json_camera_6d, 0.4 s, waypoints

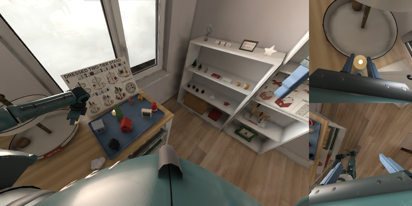R 362 -21 238, 0 70 72, 99 8 -7, 110. L -465 97 591, -56 65 51, -20 -71 68, 35. Base. Head 6 46. Camera 580, 0 -70 -72
{"right": {"position": [0.362, -0.021, 0.238], "rotation": [0.105, -0.713, 0.693, 0.994, 0.076, -0.073], "gripper": 0.110}, "left": {"position": [-0.465, 0.097, 0.591], "rotation": [-0.804, -0.275, -0.528, -0.203, -0.707, 0.677], "gripper": 0.035}, "base": [0.000, 0.000, 0.000], "head": [0.105, 0.800]}

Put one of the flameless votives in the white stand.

{"right": {"position": [0.362, -0.021, 0.239], "rotation": [0.105, -0.713, 0.693, 0.994, 0.076, -0.073], "gripper": 0.110}, "left": {"position": [-0.472, 0.105, 0.587], "rotation": [-0.804, -0.267, -0.531, -0.211, -0.706, 0.676], "gripper": 0.026}, "base": [0.000, 0.000, 0.000], "head": [0.105, 0.797]}
